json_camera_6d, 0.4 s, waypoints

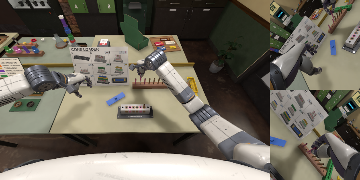R 38 -95 698, 0 57 82, -35 -77 53, 1, tips 15 41 125, 23 59 126, 6 55 126, -10 41 62, -22 39 56. L -267 1 599, 0 57 82, -41 74 -52, 59, tips 15 -9 124, 24 -84 126, 6 -84 125, -10 -40 66, -22 -39 60. Base. Head 0 55. Camera 707, 0 -57 -82
{"right": {"position": [0.038, -0.095, 0.698], "rotation": [-0.937, 0.288, -0.198, -0.350, -0.772, 0.531], "gripper": 0.001, "thumb": [0.015, 0.041, 0.125], "index": [0.023, 0.059, 0.126], "middle": [0.006, 0.055, 0.126], "ring": [-0.010, 0.041, 0.062], "little": [-0.022, 0.039, 0.056]}, "left": {"position": [-0.267, 0.001, 0.599], "rotation": [0.911, 0.339, -0.235, -0.413, 0.745, -0.524], "gripper": 0.059, "thumb": [0.015, -0.009, 0.124], "index": [0.024, -0.084, 0.126], "middle": [0.006, -0.084, 0.125], "ring": [-0.010, -0.040, 0.066], "little": [-0.022, -0.039, 0.060]}, "base": [0.000, 0.000, 0.000], "head": [0.002, 0.961]}

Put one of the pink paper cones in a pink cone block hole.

{"right": {"position": [0.036, -0.009, 0.632], "rotation": [-0.936, 0.289, -0.200, -0.352, -0.768, 0.536], "gripper": 0.000, "thumb": [0.015, 0.045, 0.123], "index": [0.023, 0.056, 0.125], "middle": [0.006, 0.053, 0.125], "ring": [-0.010, 0.041, 0.061], "little": [-0.021, 0.039, 0.056]}, "left": {"position": [-0.267, 0.001, 0.598], "rotation": [0.911, 0.340, -0.234, -0.413, 0.745, -0.524], "gripper": 0.060, "thumb": [0.015, -0.009, 0.124], "index": [0.024, -0.084, 0.126], "middle": [0.006, -0.084, 0.125], "ring": [-0.010, -0.040, 0.066], "little": [-0.021, -0.039, 0.060]}, "base": [0.000, 0.000, 0.000], "head": [0.001, 0.960]}
